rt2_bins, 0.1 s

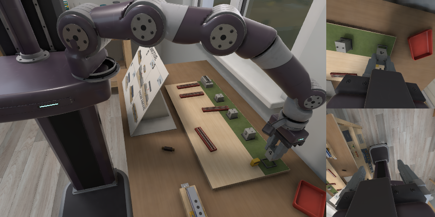R 344 -67 384, 0 0 -100, 0 -100 0, 94. L 281 698 79, 0 0 -100, 100 1 0, 27. Base. Camera 575 257 576, -75 19 -64, 24 97 1

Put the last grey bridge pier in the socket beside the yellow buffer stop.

0 128 128 128 128 128 128 0 129 128 124 128 128 128 209 128 128 128
